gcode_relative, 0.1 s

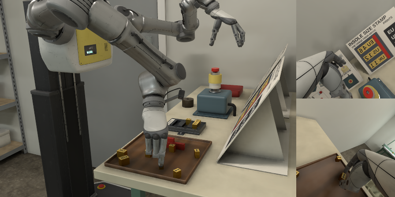R 560 -295 35, 0 0 -100, 45 -90 0, 13, tips 15 30 134, 16 72 135, 7 47 80, -11 43 71. L 592 283 304, 0 0 -100, -100 0 0, 104, tips 9 10 133, 25 -112 135, 6 -113 135, -11 -113 131. Base. Camera 902 -974 435, -46 84 -28, 88 47 -4

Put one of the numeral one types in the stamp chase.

T1 G91 G1 X-0.4 Y0.0 Z-0.7 A0.0 B0.0 C0.0 S6.3
T1 M100 (thumb) 0.5 1.5 0.0
T1 M100 (index) 0.0 -1.7 0.0
